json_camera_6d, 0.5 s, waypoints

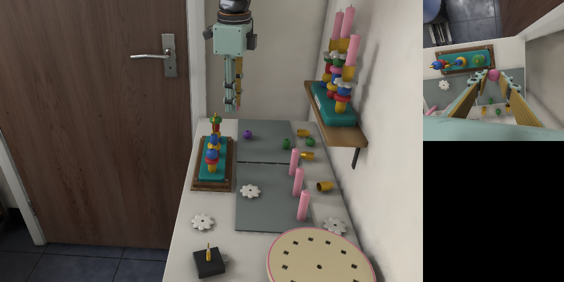R 66 -119 1016, 3 83 56, 34 -53 78, 37. Base. Camera 599, -1 -84 -54
{"arm": {"position": [0.066, -0.119, 1.016], "rotation": [-0.941, -0.168, 0.295, 0.338, -0.531, 0.777], "gripper": 0.037}, "base": [0.000, 0.000, 0.000]}

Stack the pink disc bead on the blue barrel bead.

{"arm": {"position": [0.009, -0.103, 0.896], "rotation": [-0.941, -0.177, 0.289, 0.339, -0.511, 0.790], "gripper": 0.031}, "base": [0.000, 0.000, 0.000]}
